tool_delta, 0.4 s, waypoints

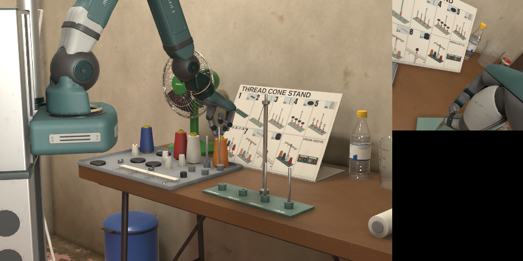R 66 311 1619, -6 96 26, 97 0 24, 0, tips 15 37 124, 16 54 125, 7 45 63. Base. Camera 1233, 0 19 98, 100 0 0

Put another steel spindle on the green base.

R425544500495500520500t501510497i502491496m500500500 B500500500
